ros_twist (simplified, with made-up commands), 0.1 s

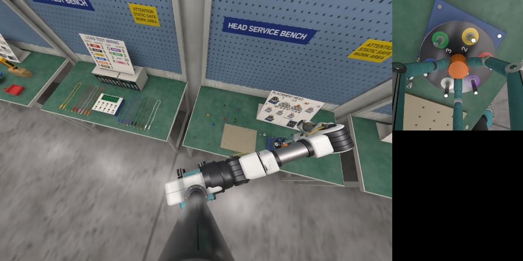R 104 -809 122, -1 2 -100, -81 59 2, 29, tips 0 -20 199, 19 11 199, -17 11 199. Base. Camera 28 -31 1179, 35 -9 -93, -26 -96 -1

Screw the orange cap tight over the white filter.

twist: {linear: {x: -0.004, y: 0.008, z: 0.000}, angular: {x: 0.00, y: 0.00, z: 0.00}}
gripper: {position: 0.015}
thumb: {thumb_x: 0.000, thumb_y: 0.000, thumb_z: 0.000}
index: {index_x: 0.000, index_y: 0.000, index_z: 0.000}
middle: {middle_x: -0.008, middle_y: -0.013, middle_z: 0.006}
cmd_vel: {linear: {x: 0.000, y: 0.000}, angular: {z: 0.00}}
